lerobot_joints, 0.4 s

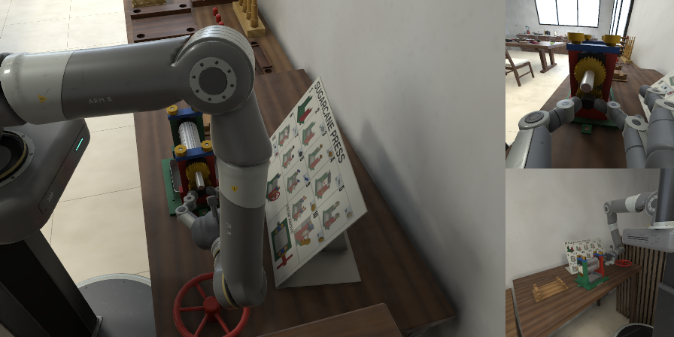R joints -9 76 -18 107 -72 -115 120, 365 178 97, -41 89 -20, 91 42 0, 20, tips 0 -26 175, 30 94 176, 0 17 177, -30 95 176. Torso joints 884. Base. Camera 532 -428 845, -6 68 -73, 100 9 0
{"j1.pos": -8.8, "j2.pos": 75.6, "j3.pos": -18.0, "j4.pos": 106.7, "j5.pos": -72.1, "j6.pos": -115.2, "j7.pos": 120.5, "grip.pos": 13, "thumb_x.pos": 0.0, "thumb_y.pos": -26.1, "thumb_z.pos": 174.7, "index_x.pos": 30.3, "index_y.pos": 94.3, "index_z.pos": 176.0, "middle_x.pos": 0.0, "middle_y.pos": 16.9, "middle_z.pos": 176.7, "ring_x.pos": -30.3, "ring_y.pos": 94.7, "ring_z.pos": 175.8, "t1.pos": 883.8, "forward.pos": 0.0, "left.pos": 0.0, "turn_left.pos": 0.0}

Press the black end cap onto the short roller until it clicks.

{"j1.pos": -8.2, "j2.pos": 75.8, "j3.pos": -18.0, "j4.pos": 106.3, "j5.pos": -72.3, "j6.pos": -115.5, "j7.pos": 120.7, "grip.pos": 3, "thumb_x.pos": 0.0, "thumb_y.pos": 1.4, "thumb_z.pos": 163.4, "index_x.pos": 30.3, "index_y.pos": 94.4, "index_z.pos": 176.0, "middle_x.pos": 0.0, "middle_y.pos": -23.6, "middle_z.pos": 153.2, "ring_x.pos": -30.3, "ring_y.pos": 94.5, "ring_z.pos": 175.9, "t1.pos": 883.9, "forward.pos": 0.0, "left.pos": 0.0, "turn_left.pos": 0.0}
